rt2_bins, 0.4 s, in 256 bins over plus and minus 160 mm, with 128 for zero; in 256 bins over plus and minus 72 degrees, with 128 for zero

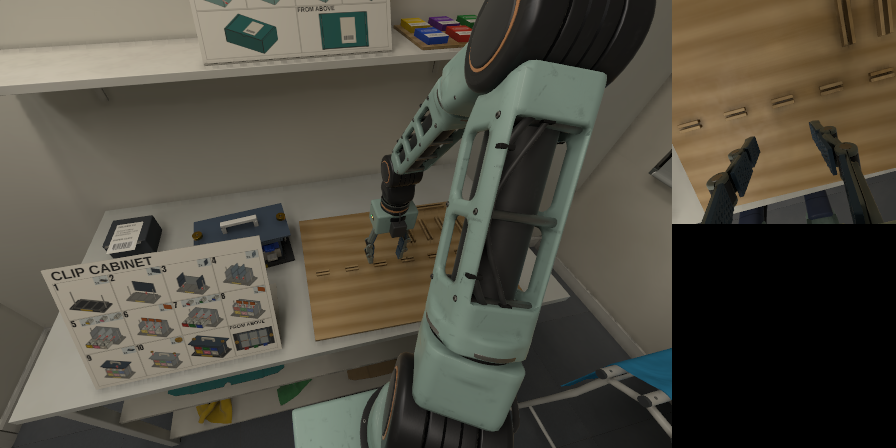R 432 -111 113, 1 -1 -100, -3 -100 1, 70. Base. Head -12 47. Camera -2 118 741, 66 -14 -73, -21 -98 0

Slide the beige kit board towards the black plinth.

0 93 137 148 128 128 128 126 128 128 128 128 128
